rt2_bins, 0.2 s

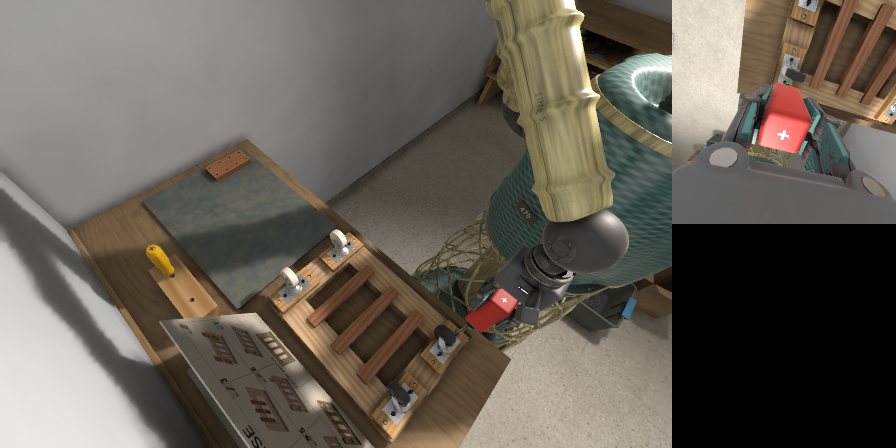R 428 174 1107, 1 2 -100, 42 -91 -1, 42. Base. Camera 821 259 1652, -25 -52 -81, -94 33 8

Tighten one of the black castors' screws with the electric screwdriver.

0 128 128 128 128 128 128 252 128 128 128
